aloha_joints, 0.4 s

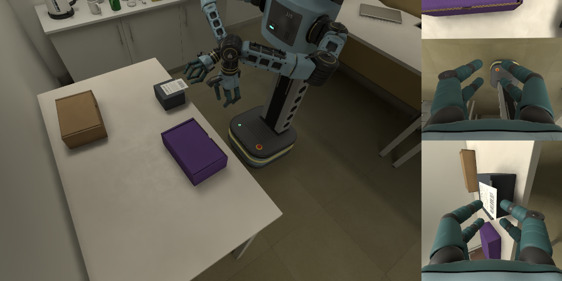R joints 103 25 -128 115 17 -74 -59, 570 -85 898, 91 0 -42, -42 0 -91, 28, tips 19 -22 131, 19 22 131, -19 22 131, -19 -22 131. L joints 95 36 -84 76 92 -100 131, 555 201 980, -1 0 -100, 0 -100 0, 30, tips 18 23 131, 19 -23 131, -19 -23 131, -19 23 131. Torso joints 636. Base. Camera 976 736 1618, -33 -49 -80, -85 52 3
[1.665, 0.629, -1.466, 1.332, 1.608, -1.746, 2.281, 0.27, 0.018, 0.023, 0.131, 0.019, -0.023, 0.131, -0.019, -0.023, 0.131, -0.019, 0.023, 0.131, 1.800, 0.440, -2.238, 2.012, 0.294, -1.289, -1.029, 0.25, 0.019, -0.022, 0.131, 0.019, 0.022, 0.131, -0.019, 0.022, 0.131, -0.019, -0.022, 0.131, 0.636, 0.000, 0.000, 0.000]

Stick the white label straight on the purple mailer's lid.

[1.665, 0.630, -1.466, 1.334, 1.608, -1.746, 2.283, 0.27, 0.018, 0.023, 0.131, 0.019, -0.023, 0.131, -0.019, -0.023, 0.131, -0.019, 0.023, 0.131, 1.741, 0.419, -2.236, 1.872, 0.256, -1.196, -1.052, 0.25, 0.019, -0.022, 0.131, 0.019, 0.022, 0.131, -0.019, 0.022, 0.131, -0.019, -0.022, 0.131, 0.636, 0.000, 0.000, 0.000]
